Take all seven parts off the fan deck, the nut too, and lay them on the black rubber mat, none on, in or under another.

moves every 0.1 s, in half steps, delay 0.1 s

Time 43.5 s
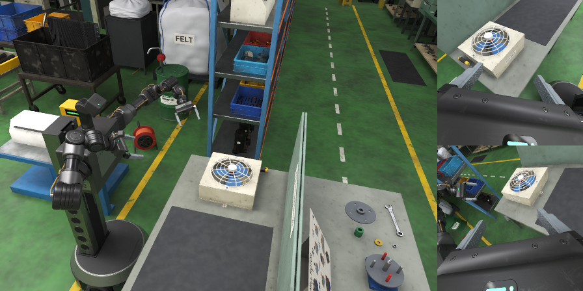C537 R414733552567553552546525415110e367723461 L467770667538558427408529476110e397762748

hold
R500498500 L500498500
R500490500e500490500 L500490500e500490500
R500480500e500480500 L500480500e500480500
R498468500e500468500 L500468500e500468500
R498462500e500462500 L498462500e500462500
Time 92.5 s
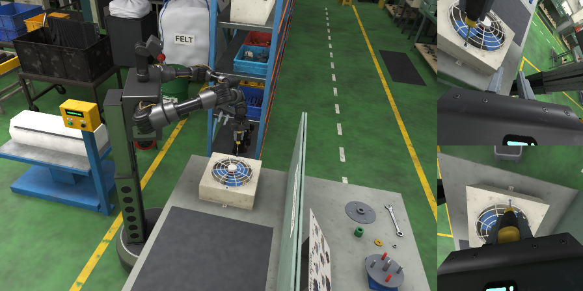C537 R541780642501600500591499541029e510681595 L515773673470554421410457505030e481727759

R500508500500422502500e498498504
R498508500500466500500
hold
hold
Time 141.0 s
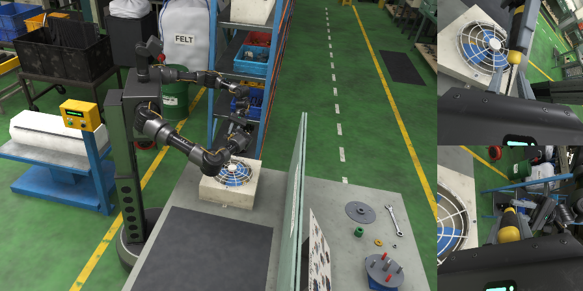C537 R533770636482547586490412546029e501733529 L531776646468556424410458506030e497724729

hold
hold
hold
hold
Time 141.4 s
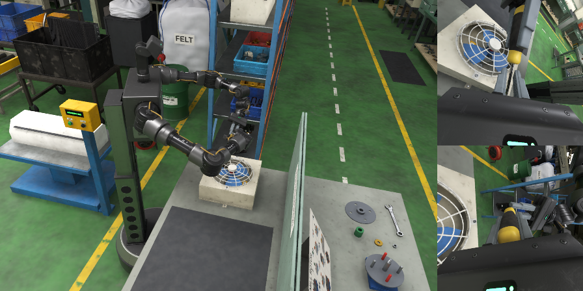C537 R534770635482547586490412546029e501733529 L531776646468556424410458506005e497724729

R498498502
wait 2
R498498502502500500527
Re500494498
hold
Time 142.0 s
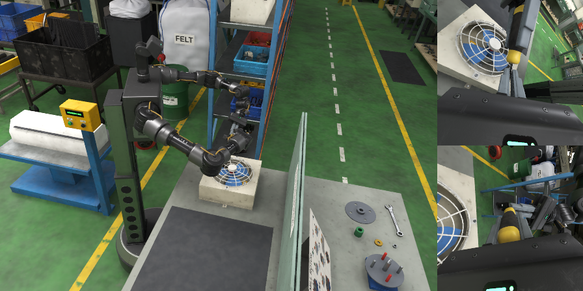C537 R533770636483547587491412546030e501733529 L531776646468556424410458506005e497723728

hold
hold
hold
hold
hold
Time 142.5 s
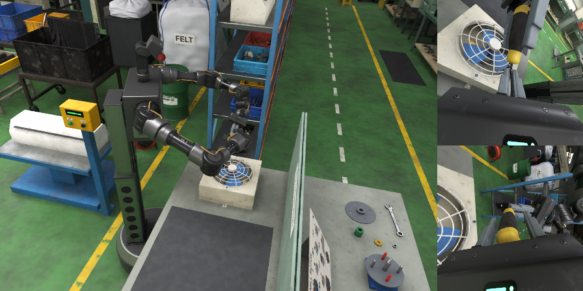C537 R533770636483547587491412546056e501732529 L531777646468556424410458506005e497723728

R505488476
R510474449
R518456420
R518452403498498498500 L502502498502496500500
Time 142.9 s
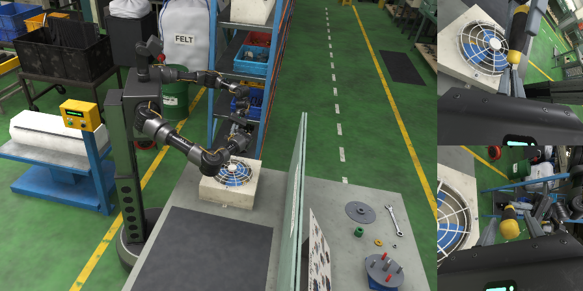C537 R535765627483547587491412546056e499729523 L531777646468556424410458506005e497723728

R514464395491492491500 L520520502509480505500
R508492396482486480500 L543542509517462512500
R497538409468474462500 L569566516526440519500
R487582426458464449500e499450490 L586580522532424522500
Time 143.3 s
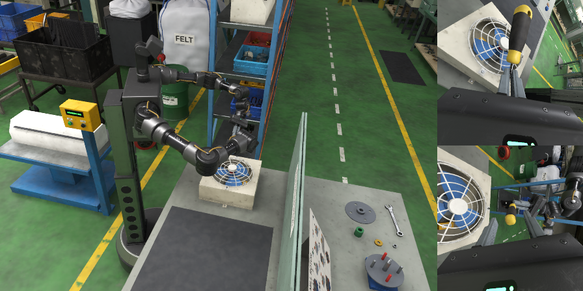C537 R537763607483558579474420554056e496719516 L538784647482563424415452480005e496728729

R478606435450454444500 L594590523531414524500
R475608437448450447500 L594588525526410521500
R474602432445446451500 L590590523520412516500
R471594426445442457500 L580596520514418514500
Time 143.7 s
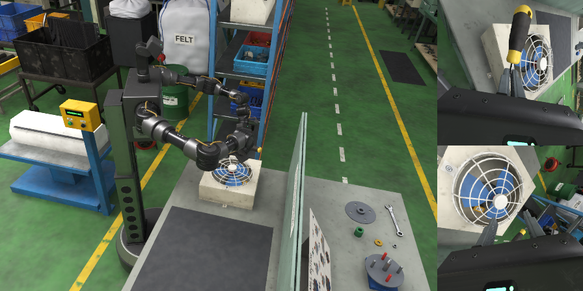C537 R532785594488587548431458559056e497713517 L557802652513576436451449429005e494737725

R468584416444440465500 L559606509511438509500
R464572409445440471500 L536614498507458505500
R467556418450446476500 L514618488504480500500
R474540434462458483500e514478520 L500614482
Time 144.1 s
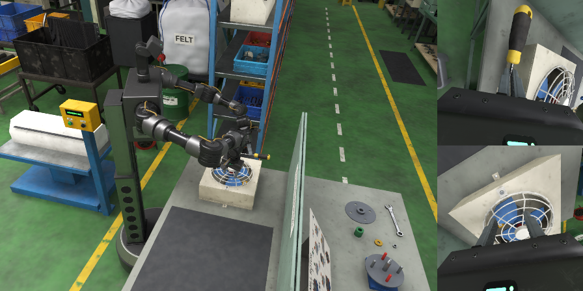C537 R526800577496599511406493534056e499712520 L565824653528580447479451415005e493748713

R486522462477476489500e512476518 L494596483500498500500
L495574489e489514386
R498500500498498500500 L499554494e486512398
R500498500 L505530495502500496500
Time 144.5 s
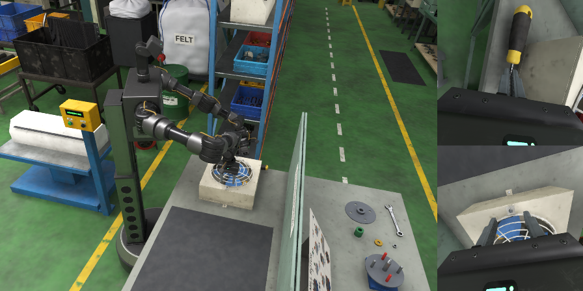C537 R524802572500600500403500524056e501708522 L564840650528580447480451415005e490752693

L502518498
R498500502
hold
hold
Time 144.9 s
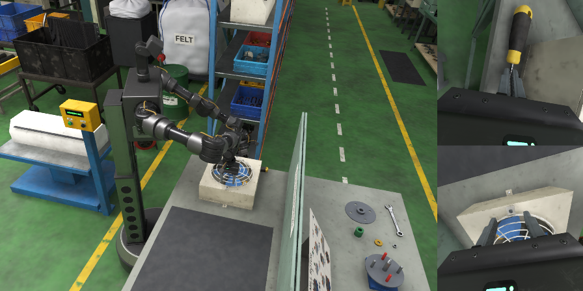C537 R524802572500600500403500524056e501708522 L565842650529580447479452415005e489754690

hold
L500500500500502500511
hold
hold
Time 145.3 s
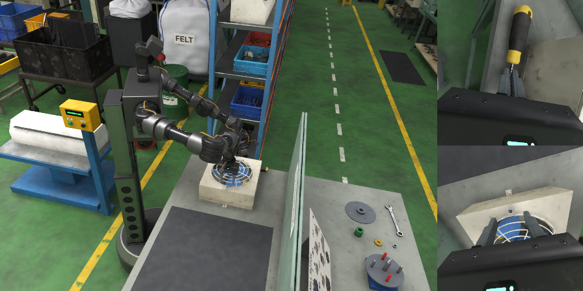C537 R524802572500600500403500524056e501708522 L565842650528580447478452415007e489754690

hold
hold
hold
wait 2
R502500500500500500470 L501492512500498500500
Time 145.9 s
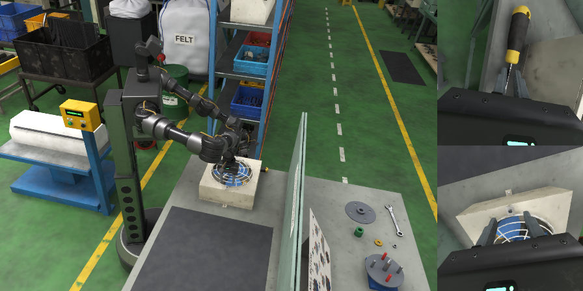C537 R524802572500600500403500524056e501708522 L565842649528580447478451415015e489753690

R502504500 L502476520
R502514502 L507446527502498498500
R500524504 L515422530505500495500
R498530502 L525402529508496487500
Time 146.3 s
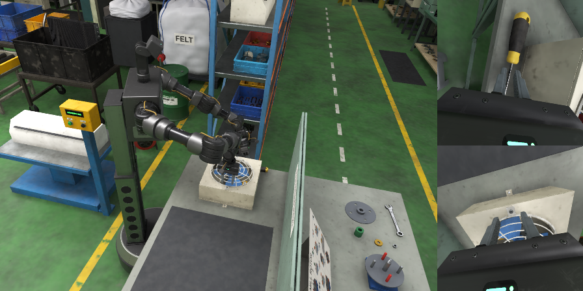C537 R524804572500600500403500524030e501710522 L566835653530580448479452414016e491751708

R498530500 L527396523510492481500
R498528496 L519396530513490475500
R500524498 L501402546515490474500
R498520500 L478418566515488474500
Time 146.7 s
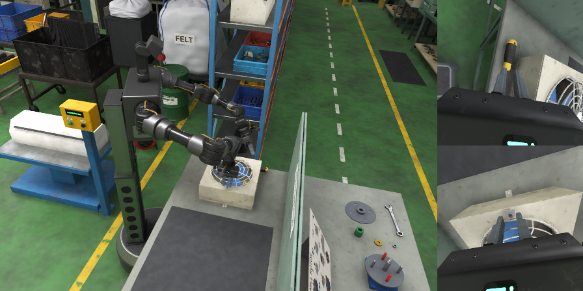C537 R524810572500600500403500524026e501714523 L570815660544579457478463410016e490747728

R498514504 L461430578515488476500
R500512502 L446444582515490480500
R500514500 L442450582515492480500
L440454580515492480500e449484593
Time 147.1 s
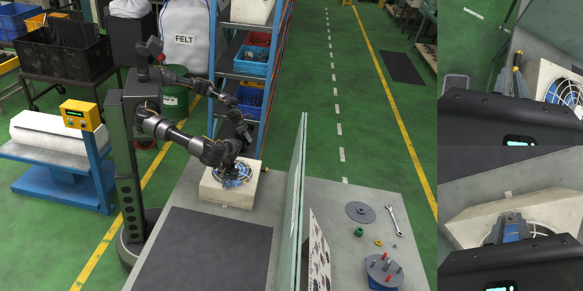C537 R524814572500600500403500524026e501716523 L561800677561573471481478404016e481745749

L440456580512490481500e448480584
L440452581512490481500
L438454583514490482500
L438454581515490480500
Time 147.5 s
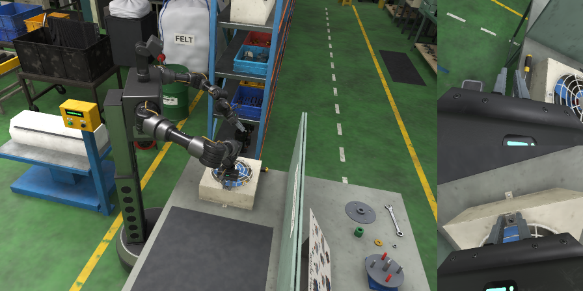C537 R524814572500600500403500524026e501716523 L550791692571567480484488402016e470741766

L442456580514492482500
R500500500 L450462569512492483500
L462472552510494487500e449498538
L479486528e469504521
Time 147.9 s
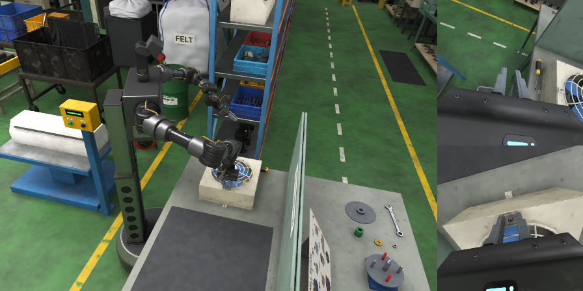C537 R524814572500600500403500524026e501716523 L539782707580559491490498401016e458738777

hold
hold
hold
hold
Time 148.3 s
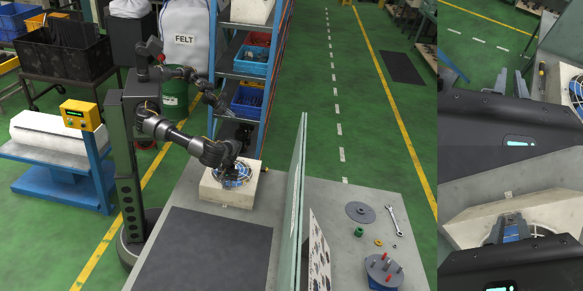C537 R524814572500600500403500524026e501716523 L538781709581557492490500400016e456739778

R498500500500500500496
hold
hold
R500500500500500500496
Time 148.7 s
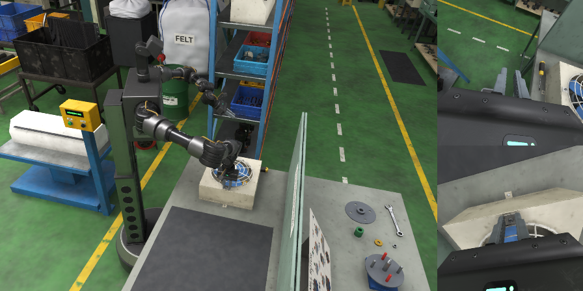C537 R524814572500600500403500524022e501716523 L538781709581557492490500400016e456739778

hold
R500500500500500500496
hold
R500500500500500500496
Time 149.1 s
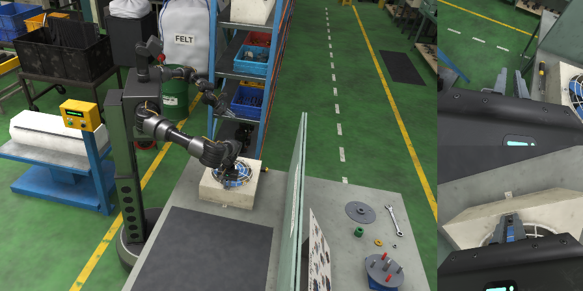C537 R524814572500600500403500524014e501716523 L538781709581558492490500400016e456739778

hold
R500500500500500500497
hold
hold
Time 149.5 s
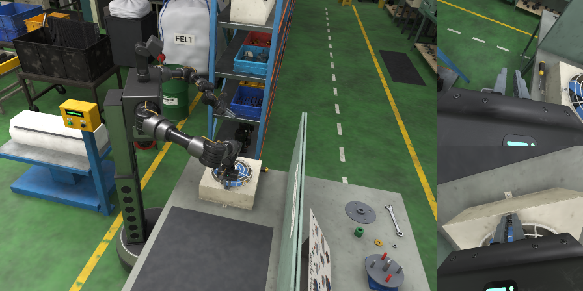C537 R524814572500600500403500524010e501716523 L538781709581558492490500400016e456739778

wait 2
R500474500
R505450495498498498500
R523436475497482490500
R544442451494464481500
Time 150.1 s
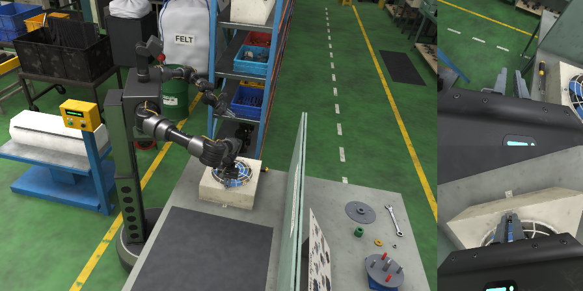C537 R525808571501600500403501522010e500712521 L538781709581558492490500400016e456739778

R565462429491450473500e467470452
R576484418490442469500e460484447
R581498413486438466500e456498444
R583498411484436464500e451502442
